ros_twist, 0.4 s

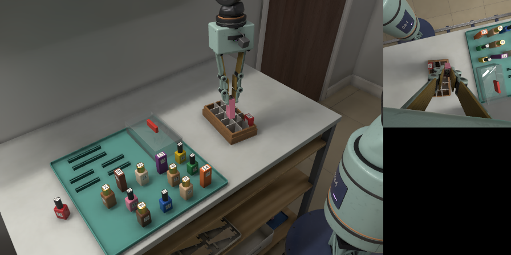R 531 -104 185, -5 13 -99, 91 41 1, 19. Base. Camera 528 831 827, 11 -76 -64, -99 -13 -2

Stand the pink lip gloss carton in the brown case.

twist: {linear: {x: -0.089, y: -0.148, z: -0.028}, angular: {x: 0.04, y: -0.04, z: 0.43}}
gripper: {position: 0.014}
cmd_vel: {linear: {x: 0.000, y: 0.000}, angular: {z: 0.000}}
